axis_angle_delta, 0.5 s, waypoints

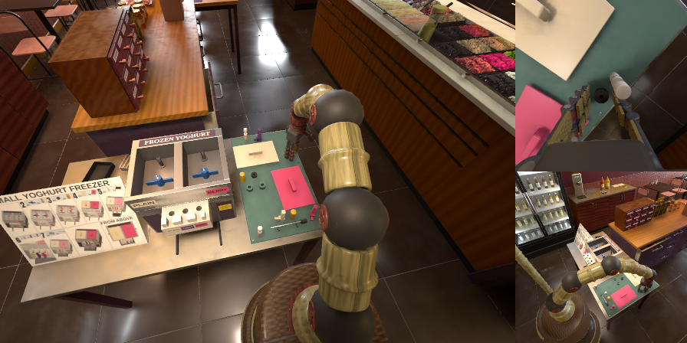R 718 -145 33, -1 1 -100, 64 -77 -1, 42. Base. Camera 51 174 888, 57 -12 -82, -21 -98 0

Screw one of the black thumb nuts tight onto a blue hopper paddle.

position: 0.0 0.0 -0.8; rotation: 0.87 -0.43 -0.22 0.7; gripper: 0.2
base: 0.0 0.0 0.0
